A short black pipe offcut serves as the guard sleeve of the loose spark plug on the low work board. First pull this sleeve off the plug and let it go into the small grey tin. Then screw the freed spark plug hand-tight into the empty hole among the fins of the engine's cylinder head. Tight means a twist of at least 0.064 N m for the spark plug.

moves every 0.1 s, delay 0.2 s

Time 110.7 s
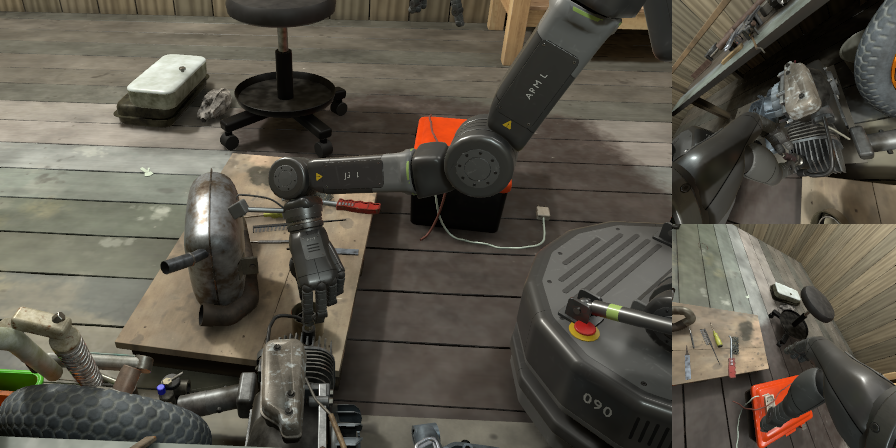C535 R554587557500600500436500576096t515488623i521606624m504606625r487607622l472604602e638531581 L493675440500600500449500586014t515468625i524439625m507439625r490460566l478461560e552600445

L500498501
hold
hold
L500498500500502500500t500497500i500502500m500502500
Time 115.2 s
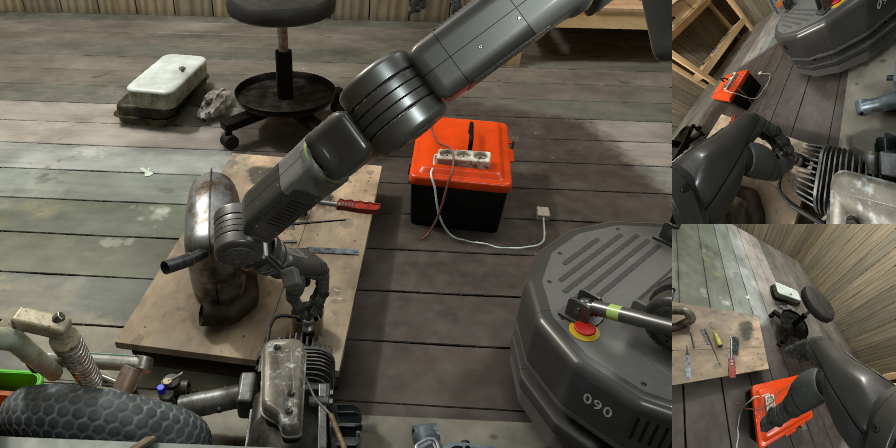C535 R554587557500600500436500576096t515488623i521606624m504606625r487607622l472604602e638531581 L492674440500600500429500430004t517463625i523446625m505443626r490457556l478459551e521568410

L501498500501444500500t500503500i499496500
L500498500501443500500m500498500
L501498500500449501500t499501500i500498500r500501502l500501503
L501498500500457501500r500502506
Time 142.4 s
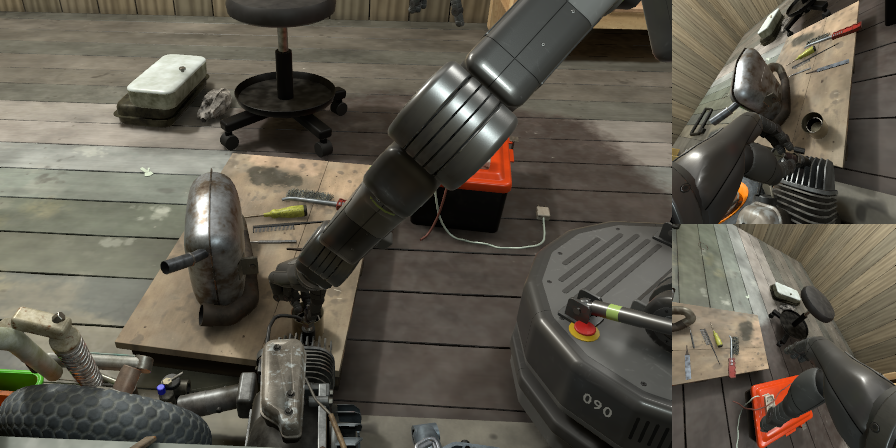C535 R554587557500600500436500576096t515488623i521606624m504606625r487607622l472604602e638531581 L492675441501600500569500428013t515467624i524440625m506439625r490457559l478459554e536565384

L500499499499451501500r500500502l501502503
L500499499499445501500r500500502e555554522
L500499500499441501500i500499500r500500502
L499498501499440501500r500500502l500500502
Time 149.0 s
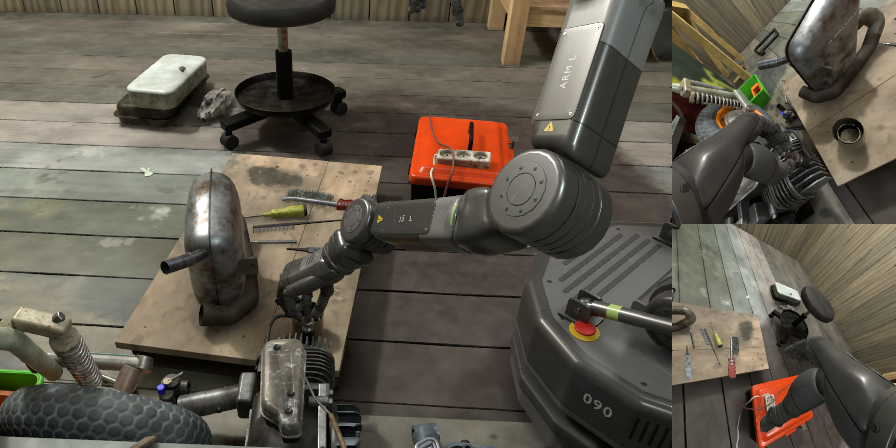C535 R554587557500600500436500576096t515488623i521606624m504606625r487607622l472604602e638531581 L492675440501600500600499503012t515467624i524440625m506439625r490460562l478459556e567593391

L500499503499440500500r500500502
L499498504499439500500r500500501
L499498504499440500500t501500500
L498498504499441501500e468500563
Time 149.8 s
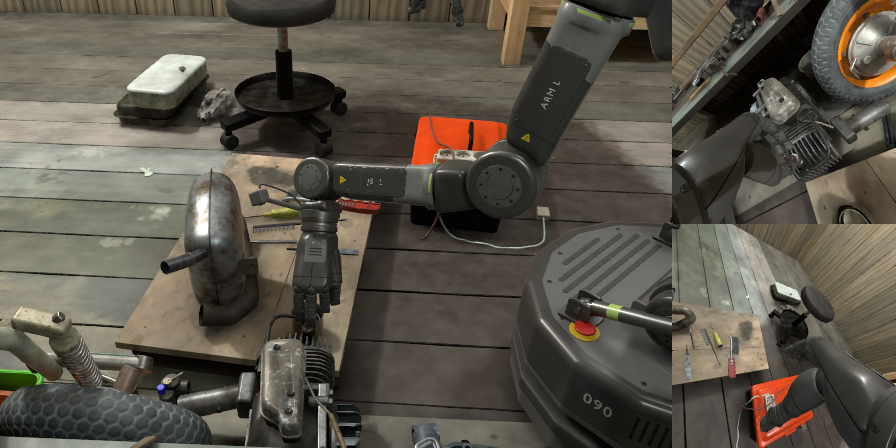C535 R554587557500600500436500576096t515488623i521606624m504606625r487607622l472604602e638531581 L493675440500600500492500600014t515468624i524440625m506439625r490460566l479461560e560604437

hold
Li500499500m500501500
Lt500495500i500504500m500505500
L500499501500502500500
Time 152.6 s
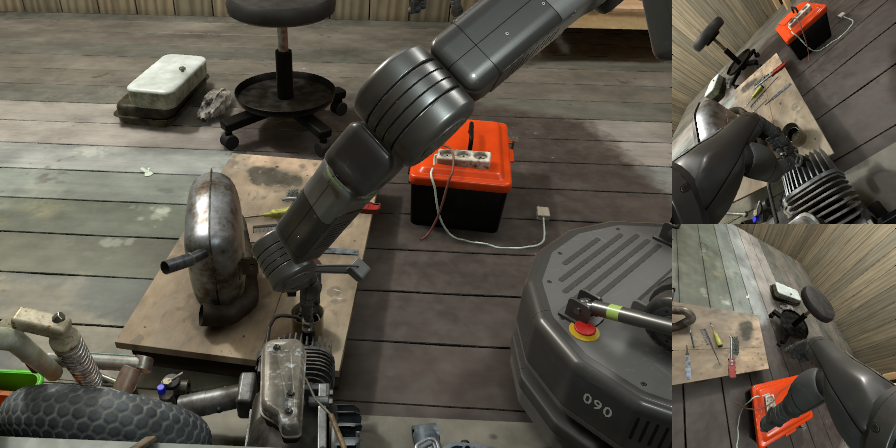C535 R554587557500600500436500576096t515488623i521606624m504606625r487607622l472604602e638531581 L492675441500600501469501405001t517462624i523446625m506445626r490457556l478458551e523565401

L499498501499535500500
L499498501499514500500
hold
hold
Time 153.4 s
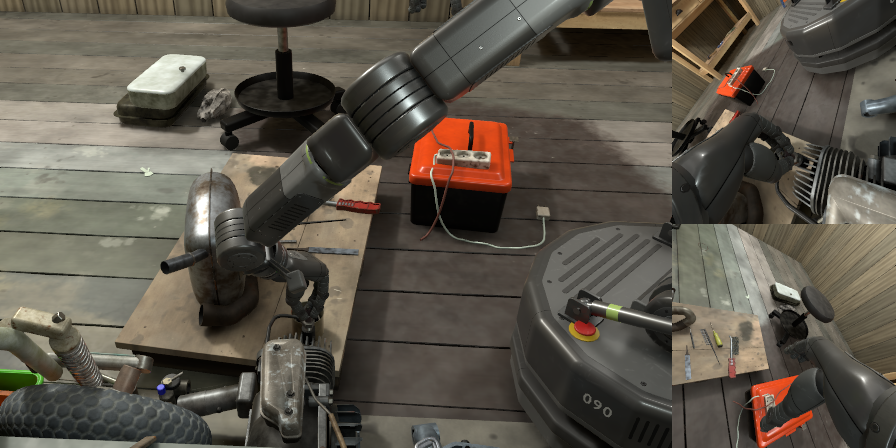C535 R554587557500600500436500576096t515488623i521606624m504606625r487607622l472604602e638531581 L492675440501600500429500430002t516462624i524446625m505445626r490457556l478458551e521570414

L500499501500467501500t500502500i500498500m500498500
L500499501500455501500t500503500i500498500m500498500
L500498502501446500500i500497500m500498500
L500498502501441500500t500500499
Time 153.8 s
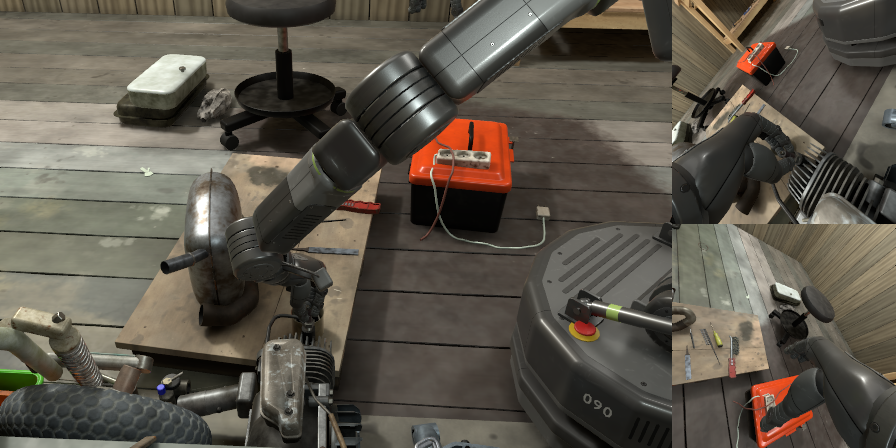C535 R554587557500600500436500576096t515488623i521606624m504606625r487607622l472604602e638531581 L492676440500600499472499404007t516465624i524443625m505442626r490457556l478458551e523566402

L501498501501442501500t500499500i499499500
L502499500500449501500t499500500i500499500m500497499r500501502l500501501
L502499500500457500500
L502500501500462500500m500498500l500500501
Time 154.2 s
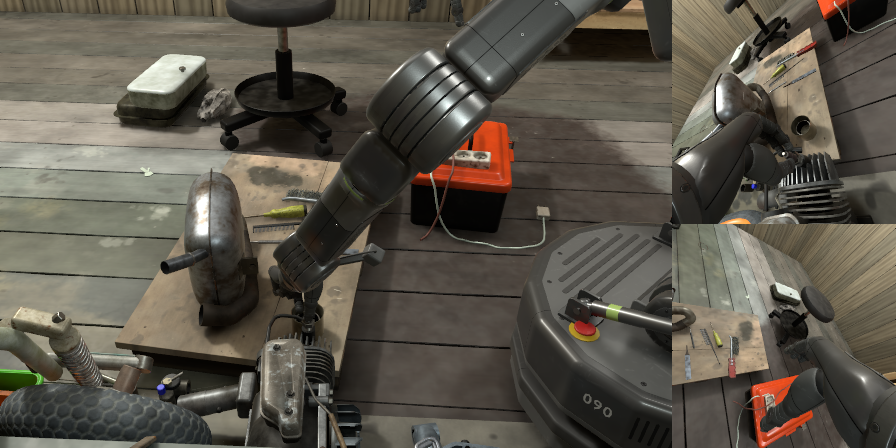C535 R554587557500600500436500576096t515488623i521606624m504606625r487607622l472604602e638531581 L492675441500600500538500408009t516466624i523441625m505440626r490457556l478459551e529562388

L502500502500457500500t501500500r500500502l501500502
L501499501500449501500e557546490
L500498499500443501500
L499498499500440501500r500501501l500501501
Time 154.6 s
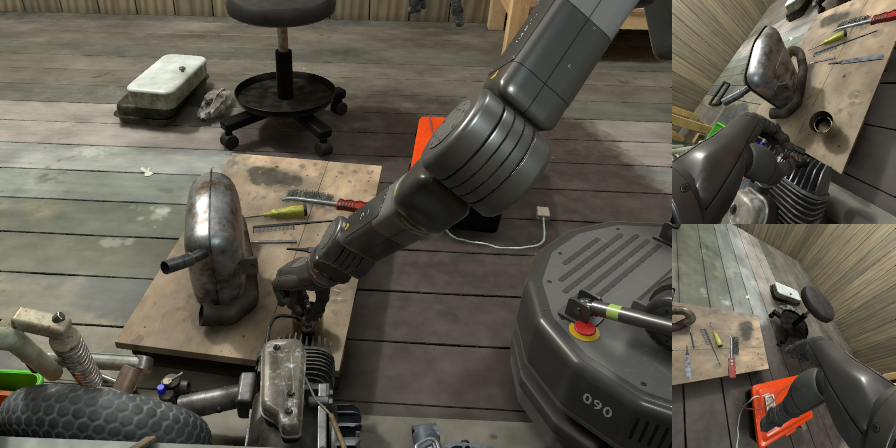C535 R554587557500600500436500576096t515488623i521606624m504606625r487607622l472604602e638531581 L493676441501600500584499446011t516466624i524441625m505438626r490458559l478459553e546573381

L499498500500439501500t499500500i500499500r500502503l500501502
L500499501499439501500t499501500r500501504e536551554
L500499502499440501500r500500504l500500502
L500499503499440501500r500500502e506533567
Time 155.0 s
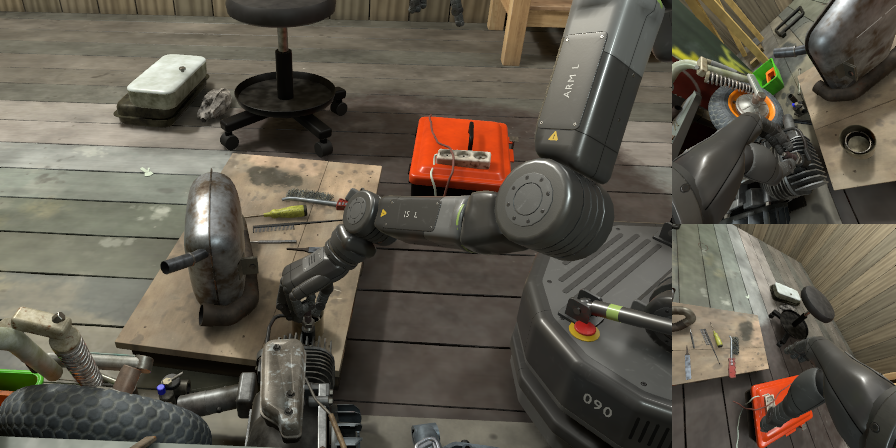C535 R554587557500600500436500576096t515488623i521606624m504606625r487607622l472604602e638531581 L492675440501600500593499536012t515467624i524440625m505438626r490459563l478460556e566594393

L500499504499440501500l500500502
L499499504499440500500
L499498504500440500500
L499498503499441500500t501499500
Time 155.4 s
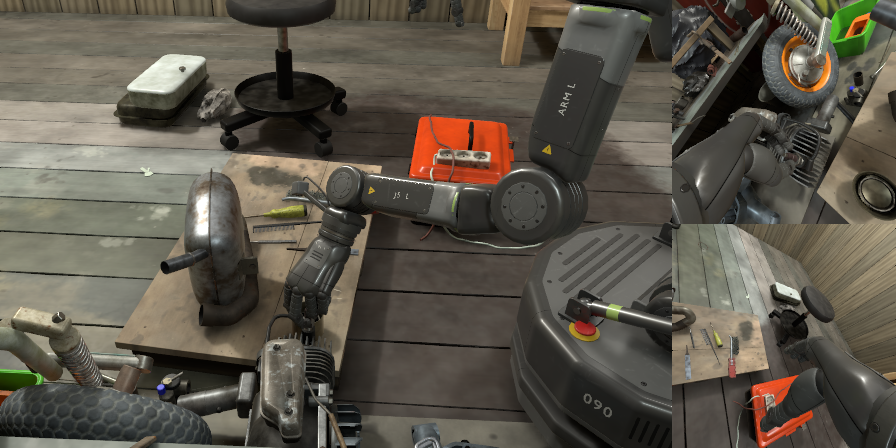C535 R554587557500600500436500576096t515488623i521606624m504606625r487607622l472604602e638531581 L493676440501600501535499594014t514468624i524440625m505438626r490460564l478460558e567604419

L499498504499457500500
L499498504499480500500t501498500
Lm501501499r500500501l501501501
Lt500500501l501500501
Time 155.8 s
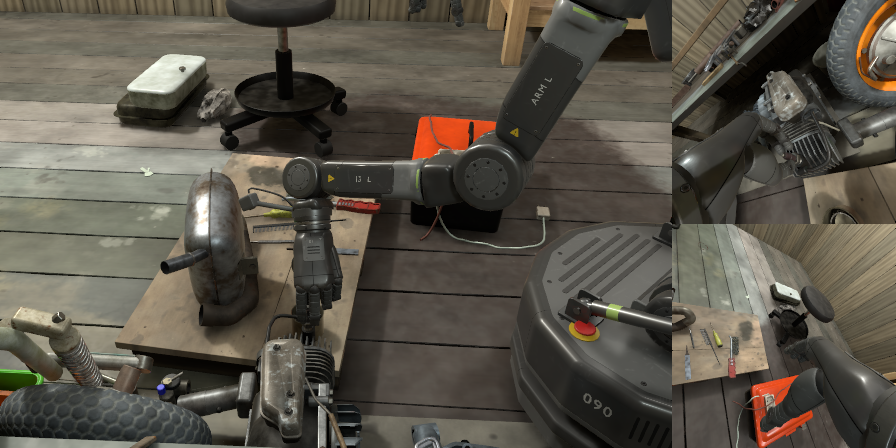C535 R554587558500600500436500576096t515488623i521606624m504606625r487607622l472604602e638531581 L493675441501600500487500599013t515467624i524440625m505438626r490460564l478460558e558603436

Lt500501501i500499501r500500501l501500501
Lt500497500i500502501m500504500r500500501l500500501
L500498500500501501500t500493499i500504500m500504500
L500498500500503501500i500506499m500505500
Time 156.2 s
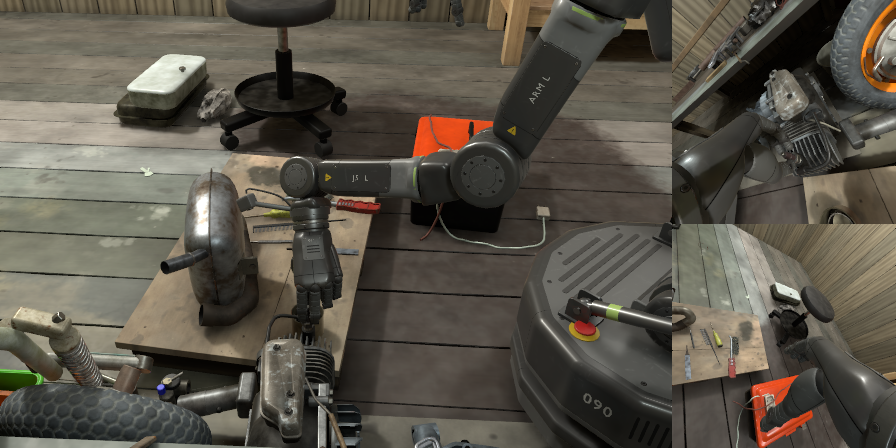C535 R554587557500600500436500576096t515488623i521606624m504606625r487607622l472604602e638531581 L492675441501600500487500599011t515466625i524440626m506440625r490460565l479461559e558603436

L500499500500507500500t500499500i500506500m500505500
L500499500500513500500m500502500e504501488
L500499500500523500500i500505500m500499500
L501499499500533500500t500494498i499501499m500502499
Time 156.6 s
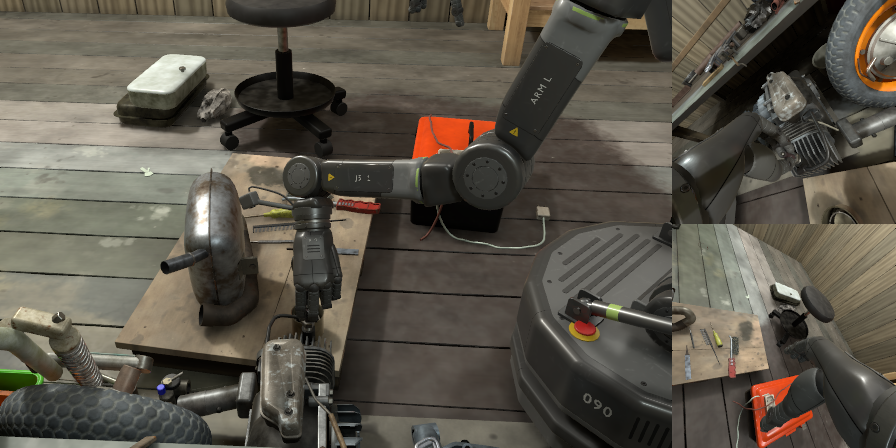C535 R554587557500600500436500576096t515488623i521606624m504606625r487607622l472604602e638531581 L492675441500600500497500600004t515464625i524446626m506444626r490460566l479461559e560604434

L501499499500546500500t500489496i499502498m500504498r500500498l500500498
L501499499500555500500m500505498r500500497l501500497
L500499499500559500500t500489497e512487436
L500499499501559500500i499503499m499505498r500500497l501499497
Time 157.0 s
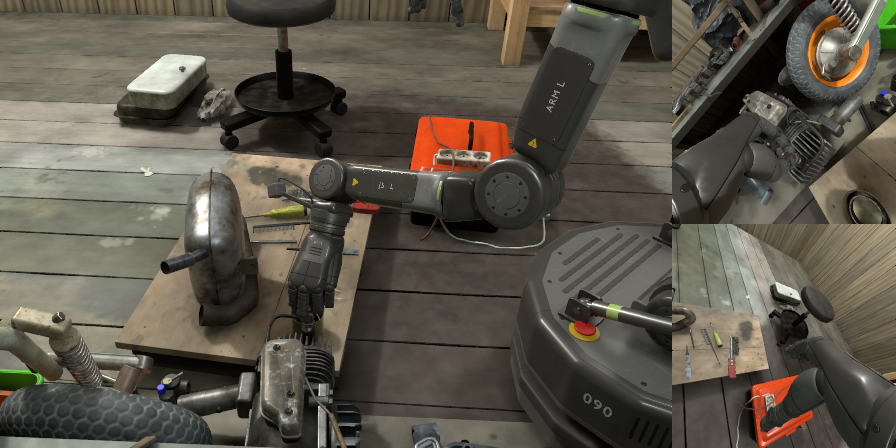C535 R554587557500600500436500576096t515488623i521606624m504606625r487607622l472604602e638531581 L492675441500600499554500584002t516463624i524447625m507445625r490460564l479461558e567604417

L500499499501560500500t499488496m499506498r500500497
L500499499501561500500l500500498e481461440
L500499499500561501500t498488496r500500497l500500498
L500499499501560500500l500500498e454448460
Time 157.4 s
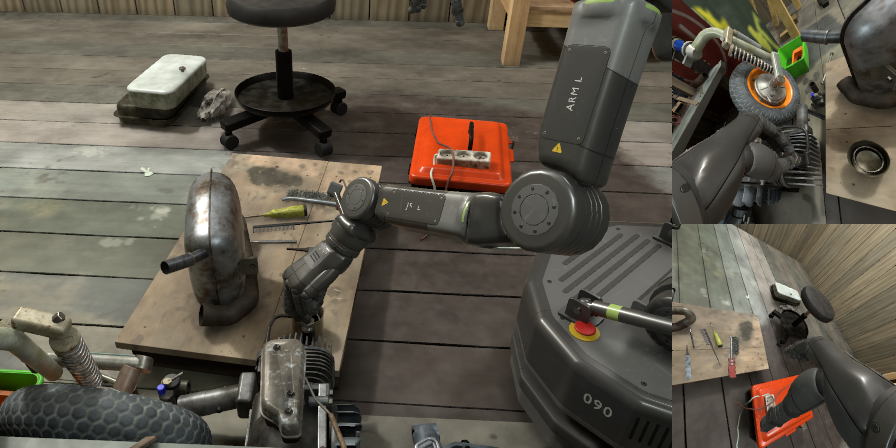C535 R554587557500600500436500576096t515488623i521606624m504606625r487607622l472604602e638531581 L492675441501600499598500518001t517462624i524447625m506445625r490460561l479460555e565593392

L500499500501560500500
L500499500501557500500t497489496m500505497r499499498l500499498
L499499500501548500500
L499499499501540500500
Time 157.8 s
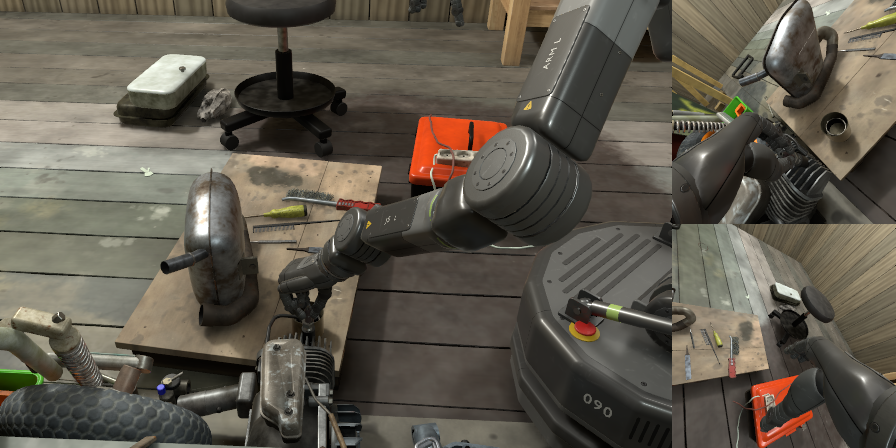C535 R554587557500600500436500576096t515488623i521606624m504606625r487607622l472604602e638531581 L493676441500600500574500433001t516462624i523448625m506445625r490459558l479459552e545572381

L498498499501538500500r500499499l500499499e460476523
L498498500500544500500
L498498500500553500500e475499532
L498498500500559500500i500501500r500498499
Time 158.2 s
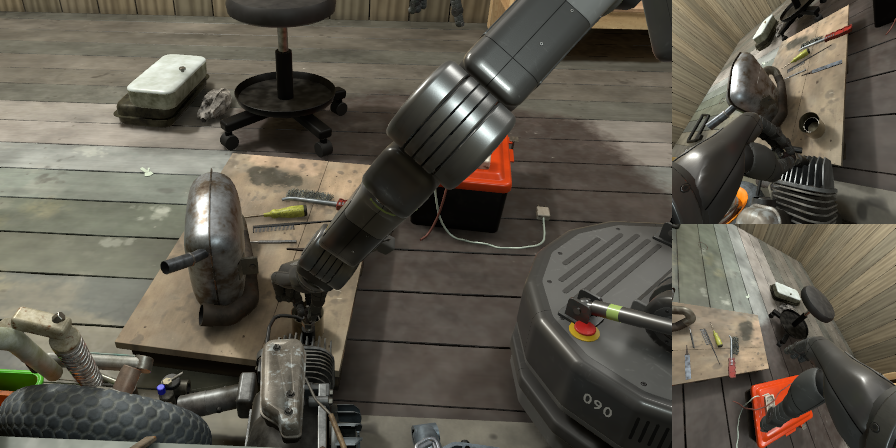C535 R554587557500600500436500576096t515488623i521606624m504606625r487607622l472604602e638531581 L493676441500600500533500406001t516463624i523448625m506445625r490458556l478458551e528562389

L498498500499559500500
L498499500499560500500
L498499501499558500500
L499498501499540500500
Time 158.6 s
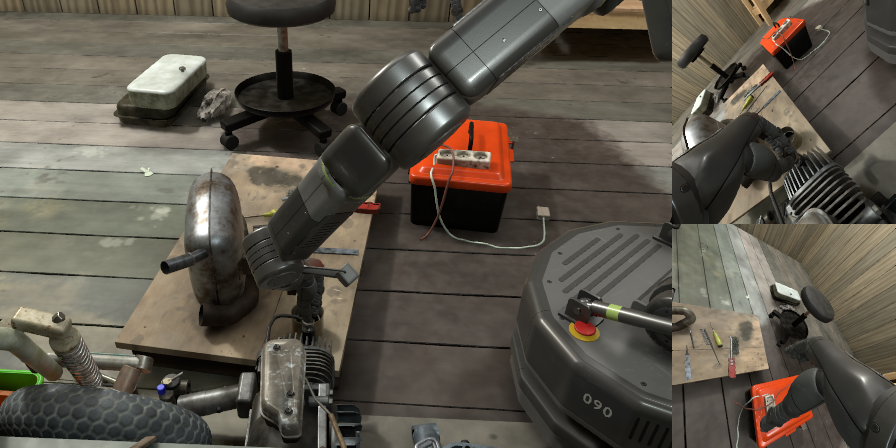C535 R554587557500600500436500576096t515488623i521606624m504606625r487607622l472604602e638531581 L492676440500600500454500411001t516462624i524447625m506444625r490457556l478458551e523567404

hold
Lt497489496i499502499m500507497
Lt496493498i499501499m500505498
L500498501500500500500
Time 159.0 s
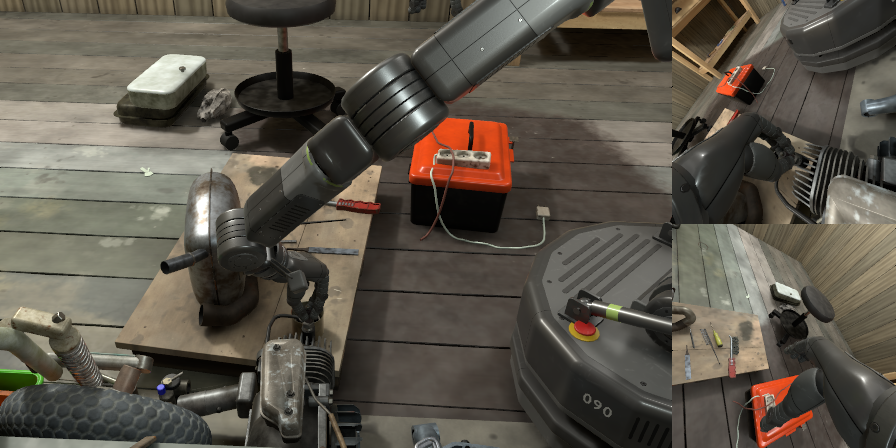C535 R554587557500600500436500576096t515488623i521606624m504606625r487607622l472604602e638531581 L492676440500600500426500433001t516462624i524447625m506444625r490457556l478458551e521571414

hold
Lr500500501l500500501
L500498501500498501500t498496499i500501500m500503499
L500498501500493501500t500499500i500501500m500501500r500500499l500500499
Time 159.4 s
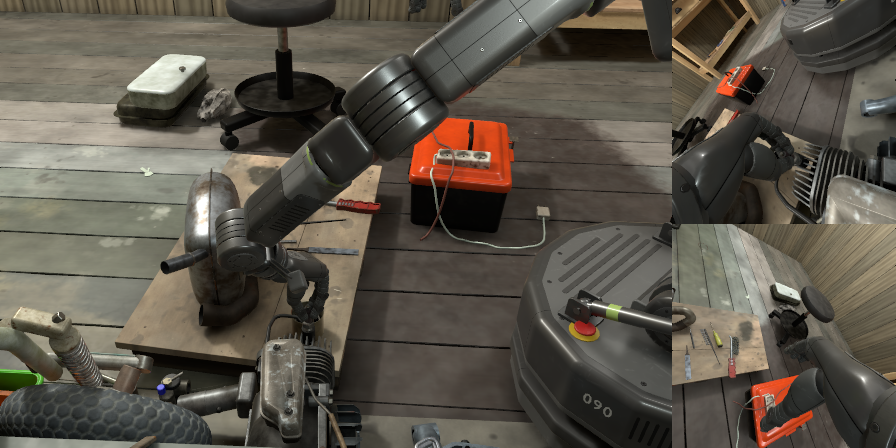C535 R554587557500600500436500576096t515488623i521606624m504606625r487607622l472604602e638531581 L492676440501600500426500433002t515462624i523446625m506444625r490457556l478458551e521571414

L500498501500485501500t500501500i500499500m500499500r500500499l500500499
L500499501500474500500t500502500i500498500m500498500
L500499501500462500500t500502500i500497500m500497500
L500499500500450500500t500502500i500497500m500497500
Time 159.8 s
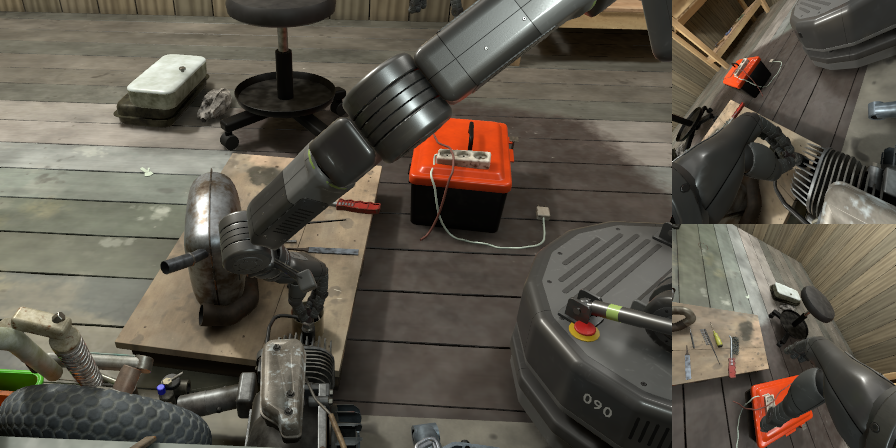C535 R554587557500600500436500576096t515488623i521606624m504606625r487607622l472604602e638531581 L492676441500600500446500416006t516464625i524444625m506442626r490457555l478458550e522569408

L501498500501443501500t500503500i500497500m500497500
L501498500501441501500
L501498500500444501500
L502499499500450500500r500501502l501500501
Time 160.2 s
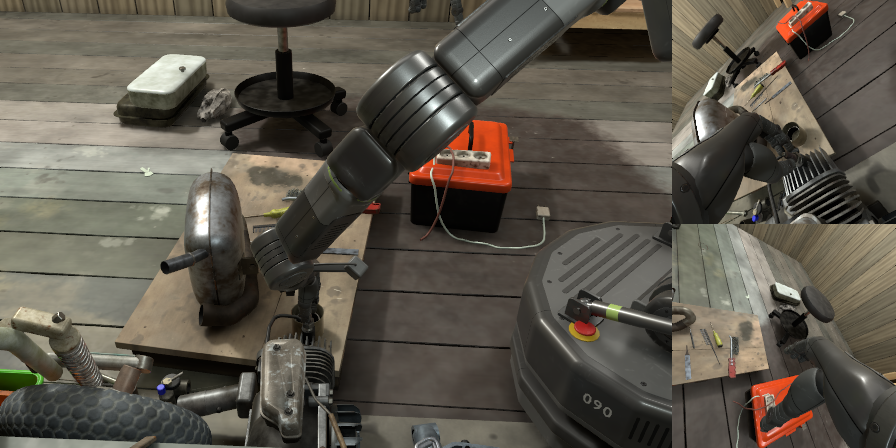C535 R554587557500600500436500576096t515488623i521606624m504606625r487607622l472604602e638531581 L492675441500600500510500401012t515467625i524441625m506439626r490457555l478458550e526563393

L502499500500457500500i500499500
L502500500500459500500l500500501
L501499500500457501500r500502503l500501501
L501499499500453501500l500501501
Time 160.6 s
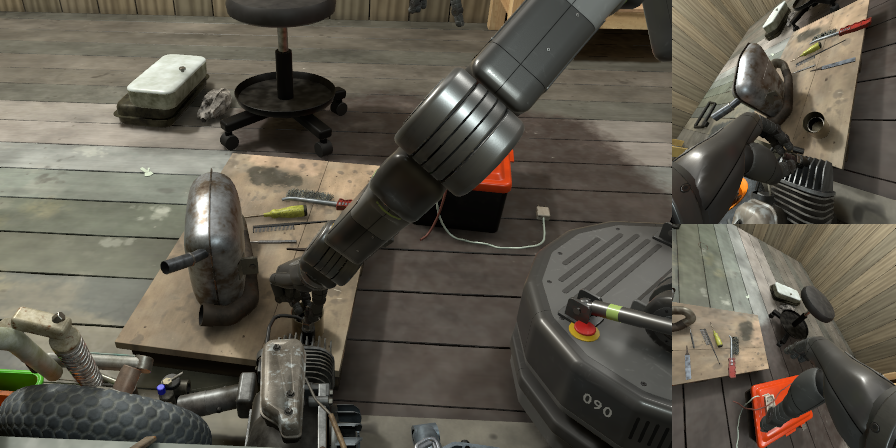C535 R554587557500600500436500576096t515488623i521606624m504606625r487607622l472604602e638531581 L492675441501600500568500427013t515468625i524440625m506439626r490458557l478458551e537567383

L500499498499448501500r500502503l501502503
L500499499499444501500i500499500r500502503l501502504
L501499500500441501500r500500502l501501505
L500499502500440501500r500500502e532548557
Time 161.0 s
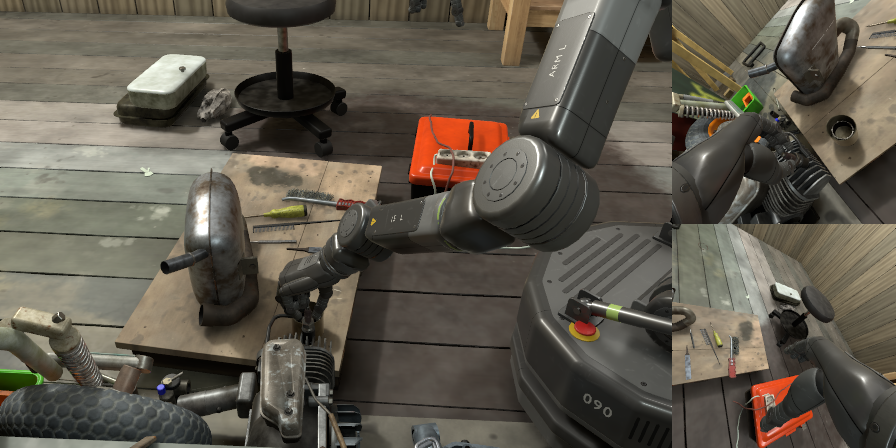C535 R554587557500600500436500576096t515488623i521606624m504606625r487607622l472604602e638531581 L492675440501600500599499489013t515468625i524440625m506439626r490461561l479461554e560586385

L500499502499440500500r500500502l500500503
L499499503499440500500r500500502
L500499503499441500500r500500502l500500502e492521569
L500499504499441501500t500499499
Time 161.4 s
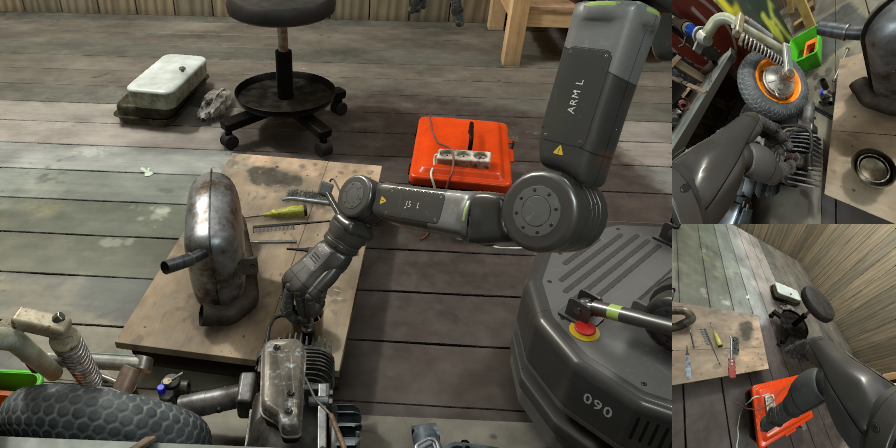C535 R554587557500600500436500576096t515488623i521606624m504606625r487607622l472604602e638531581 L492675440501600501574499567014t515468625i524439625m506439626r490461564l479461559e570602408

L499498503499441501500r500499501
L499498504499442500500r500499501
L499498504499461500500t500499500
L499498503499484500500
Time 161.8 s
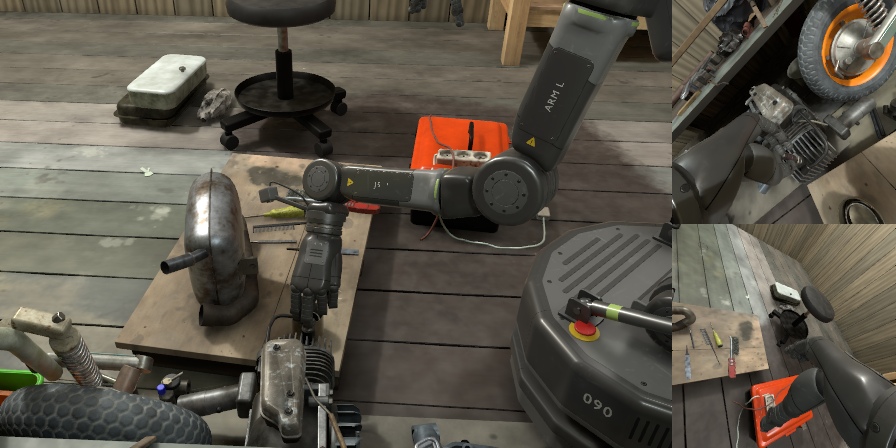C535 R554587557500600500436500576096t515488623i521606624m504606625r487607622l472604602e638531581 L492676440500600500493500600014t515468624i524439625m506439626r490460566l479461560e562605433

hold
hold
hold
L500498500500501500500t500495500i500505500m501506500
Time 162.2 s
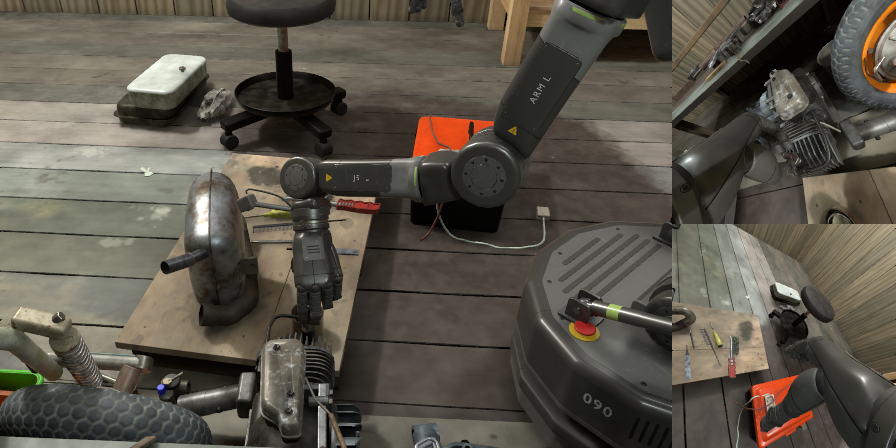C535 R554587557500600500436500576096t515488623i521606624m504606625r487607622l472604602e638531581 L492676441500600500487500599013t515467624i524439625m506439626r490460566l479461560e559603437

L500498500500503500500
L500499500500507500500t500495500i500505500m500506500
L500499500500512500500t500501500i500505500
L500499500500521500500i500505500m500501499
L500499500500531500500t500496499i500501500m500503499e516503471
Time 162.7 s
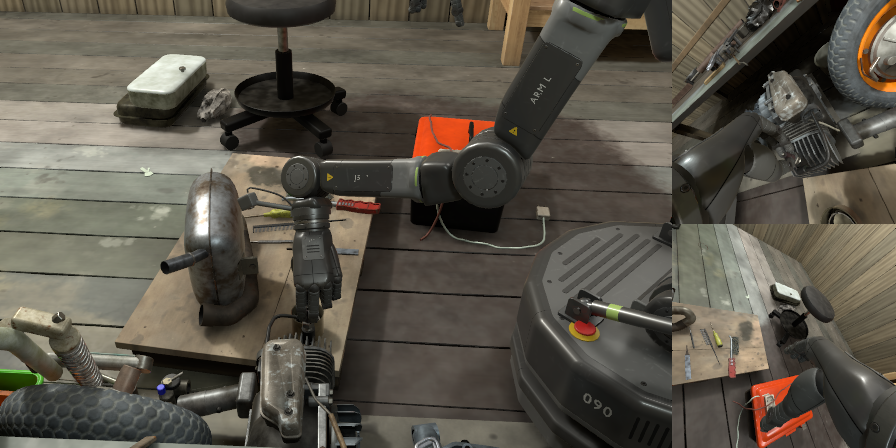C535 R554587557500600500436500576096t515488623i521606624m504606625r487607622l472604602e638531581 L492675441500600500493500600005t515464625i524444625m506444626r490460566l479461560e560604435

L500499500501543501500t500491498i499501499m500504498r500500499l500500499
L500499499501553501500t500489497i499502498m500505498r500500497l501500497
L500499499500559500500i499503498e516490437
L500499499500559500500t500489496m499505497r500500497l501500497
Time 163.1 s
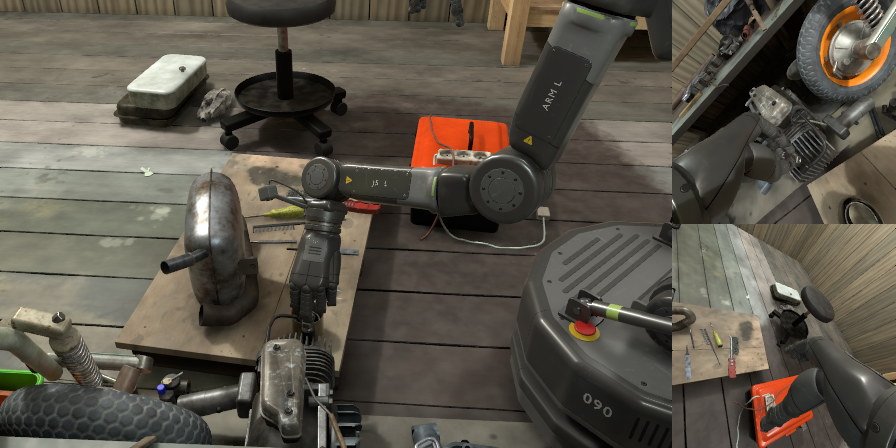C535 R554587557500600500435500576096t515488623i521606624m504606625r487607622l472604602e638531581 L492675441500600500541500591003t516464625i524446625m506445626r490460565l479461559e568605419

L500498499500560500500t500488496i499504499m499506497r500500497l500500497e495472434
L500498499501559500500t499487496
L499498499501560500500t498488496r499500497l500500498e470455445
L499499500501560500500l500499498
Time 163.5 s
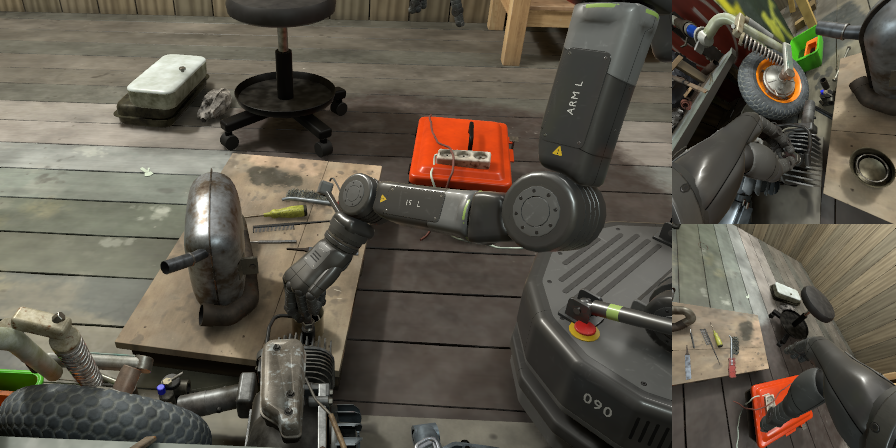C535 R554587557500600500436500576096t515488623i521606624m504606625r487607622l472604602e638531581 L492676441501600499598500521001t517463624i524447625m506446625r491460561l479461555e567595394

L500499501501560500500i499504498r500499497l500499498e443444471
L500499501501559500500
L500499500501549500500t497488496r500499498l500499498
L499498500501540500500
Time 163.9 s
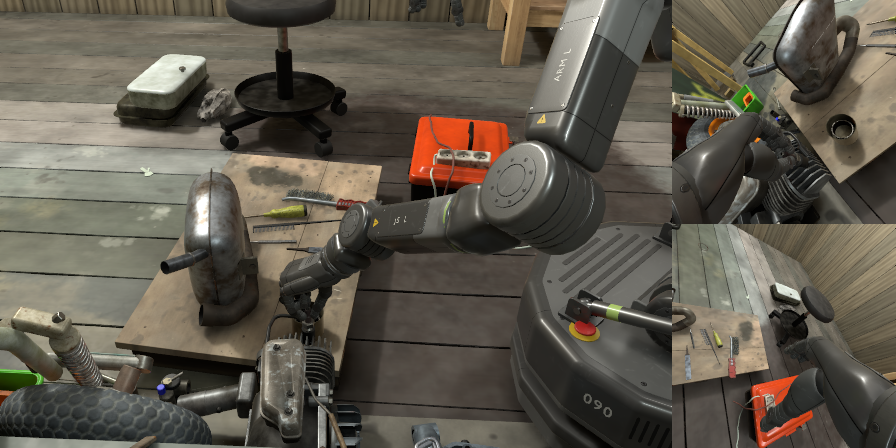C535 R554587557500600500435500576096t515488623i521606624m504606625r487607622l472604602e638531581 L492676441500600499582499443001t517463625i524447625m505446625r490459558l479460553e546574381

R501499500 L499498500501535500500
L498498500501539500500i499503499r500498499l500499499e467484525
L499498500501547500500
L499498500500554500500
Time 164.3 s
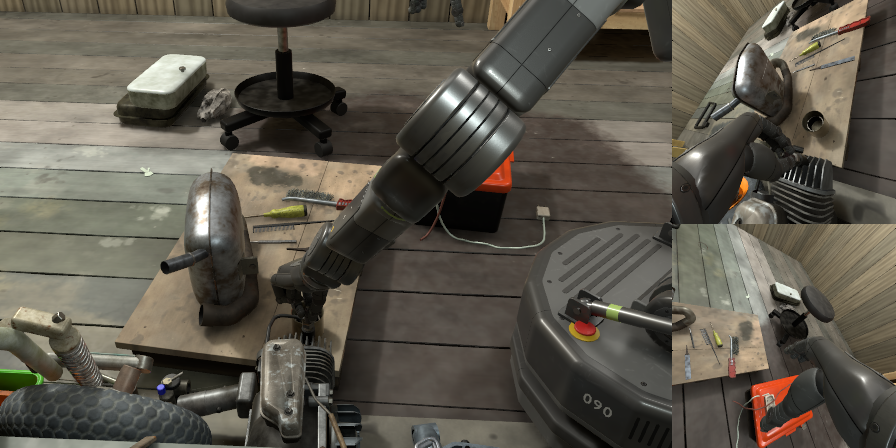C535 R554587557500600500436500576096t515488623i521606624m504606625r487607622l472604602e638531581 L492676441500600500546500411001t516463625i524447624m506446625r490459556l478459551e529562389

R501498500 L499498500499558500500
L499499501499560500500
L499499501499560500500
L499498501499549500500t496490496m500507497
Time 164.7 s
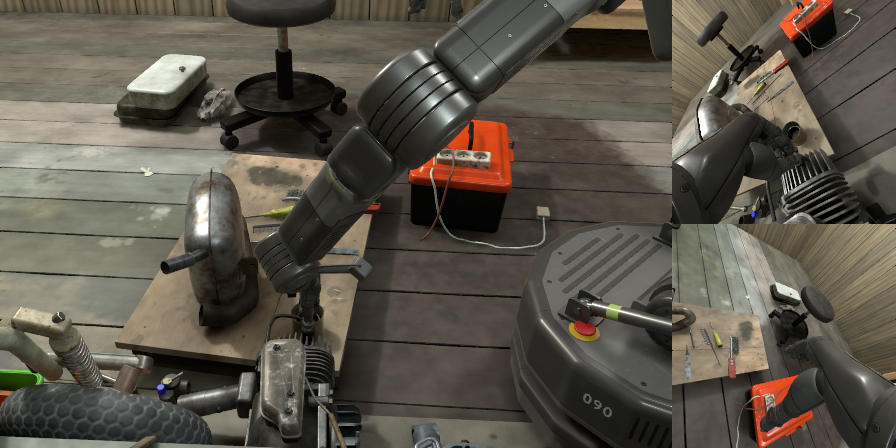C535 R554587557500600500436500576096t515488623i521606624m504606625r487607622l472604602e638531581 L492676440500600500473500404001t516462624i524446625m506445625r490457556l478458551e523566402

L499498501499528500500
hold
L500498501500501501500
hold
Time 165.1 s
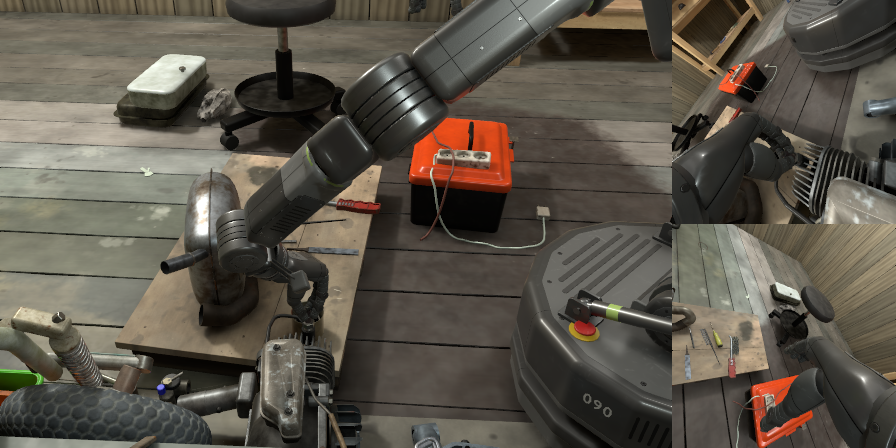C535 R554587557500600500436500576096t515488623i521606624m504606625r487607622l472604602e638531581 L492676440501600500426500433001t516462624i524446625m506445626r490457556l478458551e521571415

hold
L500498501500495500500t497493498i499502499m500505498
L500498500500488500500t499497499i500501499m500502499
L500499500500477500500t500501500i500499500m500499500
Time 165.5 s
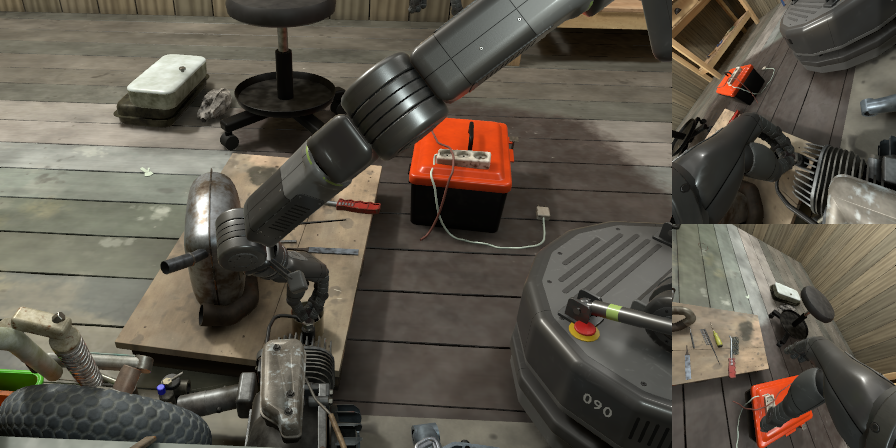C535 R554587557500600500435500576096t515488623i521606624m504606625r487607622l472604602e638531581 L492676441500600500426500433001t516462624i524446625m506445626r490457556l478458551e521571414

L501499500500467500500t500501500i500499500m500499500
L501498501500455500500t500502500i500498500m500498500
L501498501500446501500t500502500i500498500m500498500
L500498501500442501500t500504500i500496500m500496500
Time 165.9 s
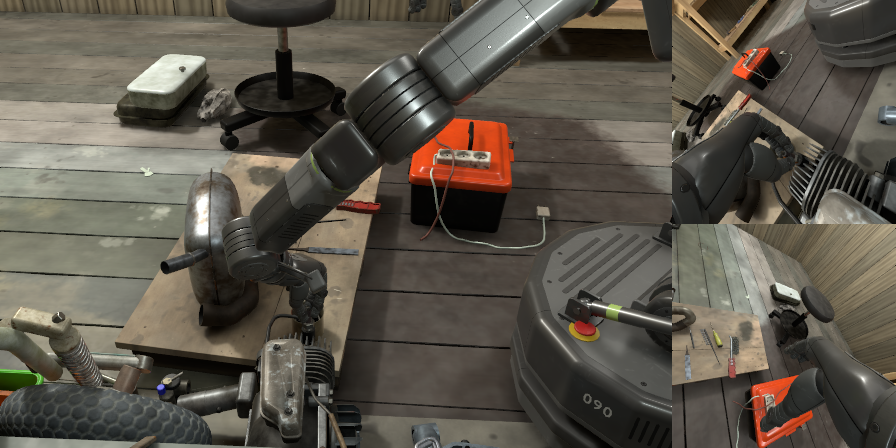C535 R554587557500600500436500576096t515488623i521606624m504606625r487607622l472604602e638531581 L492676440500600500455500411005t516464624i524444625m506443626r490457556l478458551e523566402

L501498501501442500500m500497500
L501499500501449500500t500501500
L502500500500457500500m500499500r500501502l500501501
L502500501500462501500
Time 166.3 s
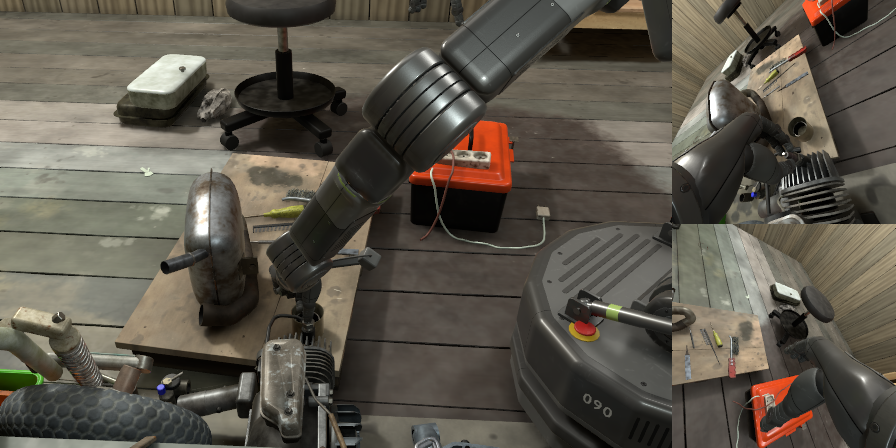C535 R554587557500600500436500576096t515488623i521606624m504606625r487607622l472604602e638531581 L492675441500600500539500408012t515468624i524440625m506440626r490457556l478458551e529562389

L502499501500461500500r500502506l501502505
L501499499500457500500
L500499499499453501500r500501504
L500499498499447501500r500500502l500500502
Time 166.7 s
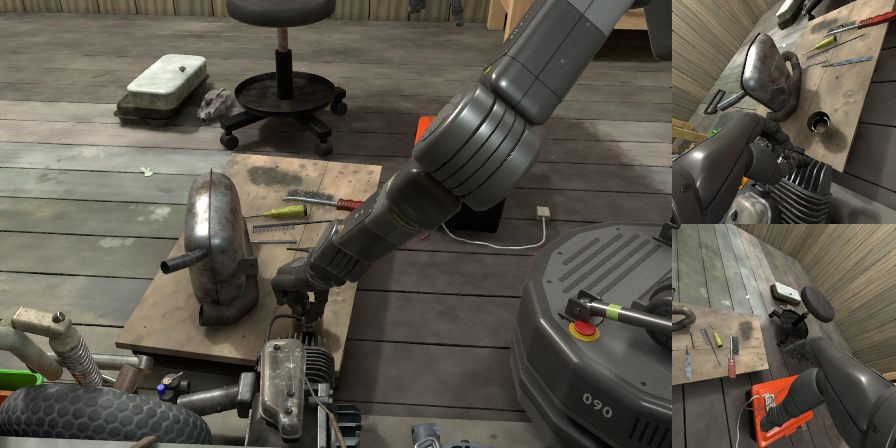C535 R554587557500600500436500576096t515488623i521606624m504606625r487607622l472604602e638531581 L492676441501600501582500443012t515467625i524440625m506439626r490459561l479460555e545573381

L500498500499443501500r500500502
L500499501500441501500i500499501r500500502l500500502
L500499502500440501500r500500502e527544561
L500499502499440501500r500500502l500500502
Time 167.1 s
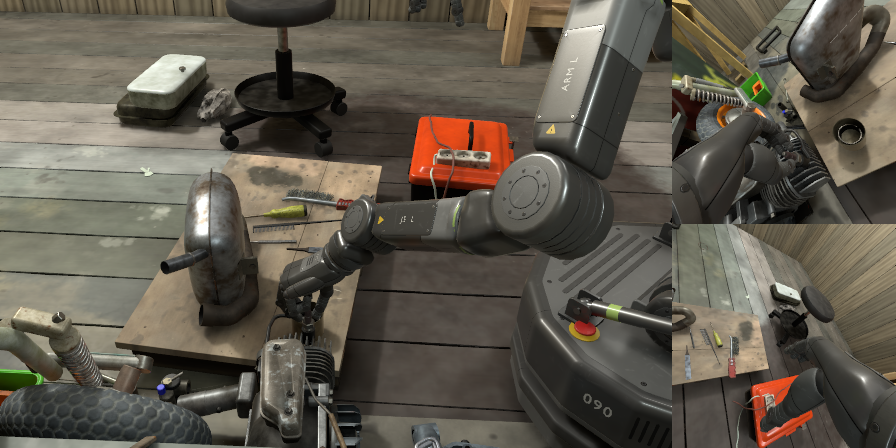C535 R554587557500600500436500576096t515488623i521606624m504606625r487607622l472604602e638531581 L492675440501600501599499516012t515467624i524440625m506439626r490459564l478460557e567594392

L499498503499441501500
L500499504499440500500
L499499504499440500500l501501501e476508569
L498498504499440500500i500500499e466498563
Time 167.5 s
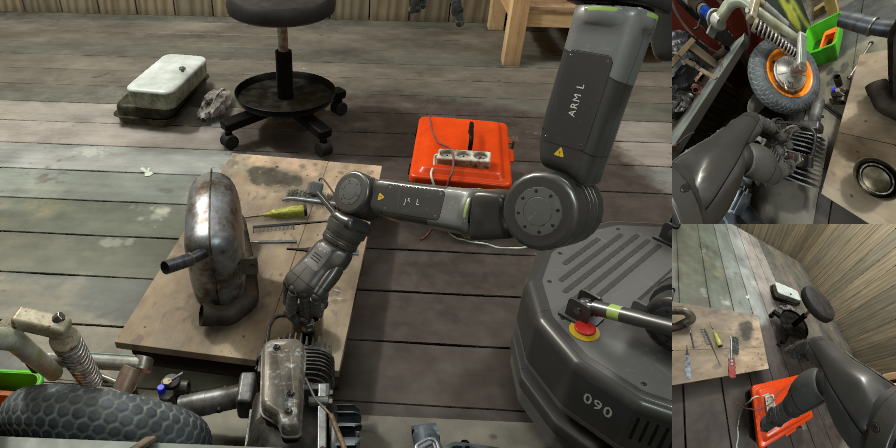C535 R554587557500600500436500576096t515488623i521606624m504606625r487607622l472604602e638531581 L493676440500600501563499578013t515468625i524439626m506439626r490459566l478460559e570605418

L498498504499448500500e465492550
L499497504499468500500
L500498503499488500500
hold
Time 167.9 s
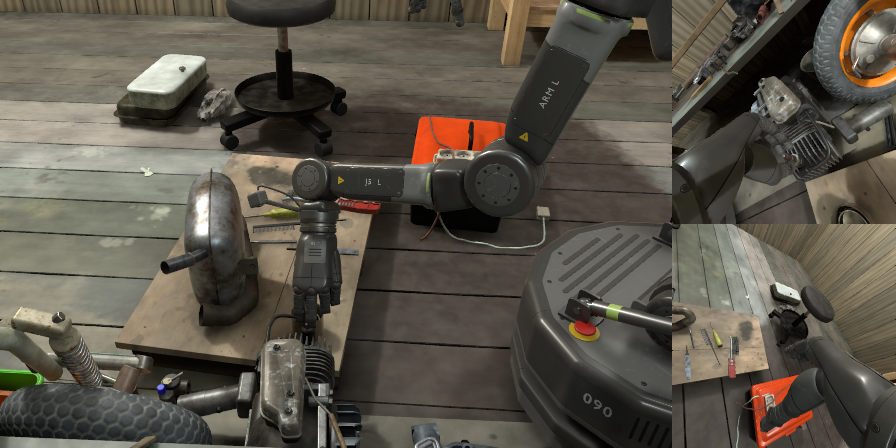C535 R554587558500600500436500576096t515488623i521606624m504606625r487607622l472604602e638531581 L492676440500600500491500600013t515468625i524439625m506439626r490459566l479461560e559604437

hold
L499499500500502501500t500498500m500502500
L499499500500503501500t500495500i500504501m500506500
L500499500500507500500t500495500
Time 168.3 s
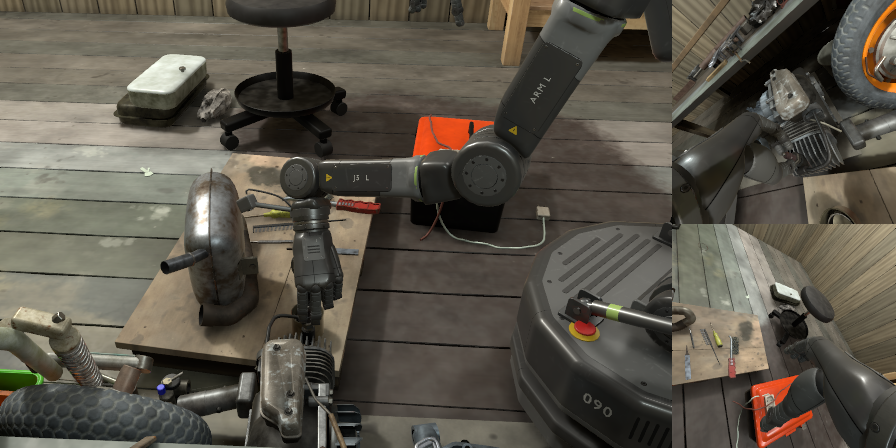C535 R554587557500600500436500576096t515488623i521606624m504606625r487607622l472604602e638531581 L492676441500600500487500599013t515467625i524439625m506439626r490459566l479461560e559604438

L500498500500512500500t500495500i500506500m500506500
L500498500500521500500t500500499i500507499m500501499
L500499499500531500500t500496499i499503499m500502499
L500499499500544500500t500492498i499502499m500504498r500500499l500499499
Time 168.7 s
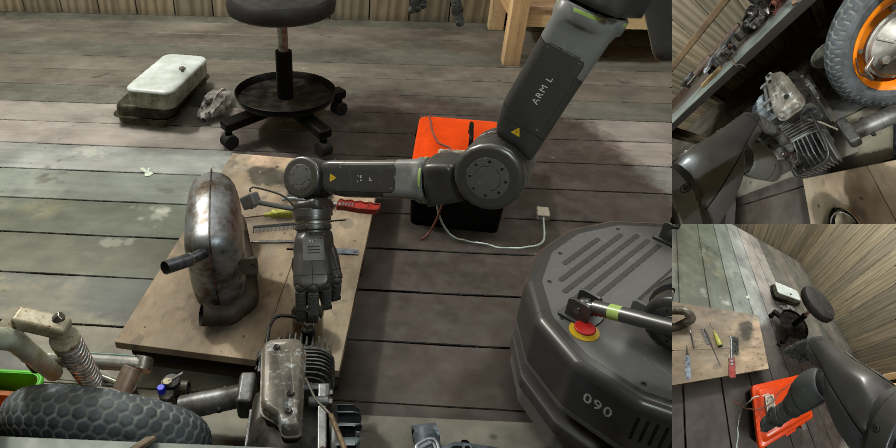C535 R554587558500600500436500576096t515488623i521606624m504606625r487607622l472604602e638531581 L492676441500600500499500600004t515464625i524444626m506445626r490459566l479461560e562605434

L501499499500553500500t500487496i499503498m500505497r500500497l500500497
L501499499500559500500t500486495e517491436
L500499499501560500500m500505498r500500497l501500497
L500498499501561500500t499488496r499500497
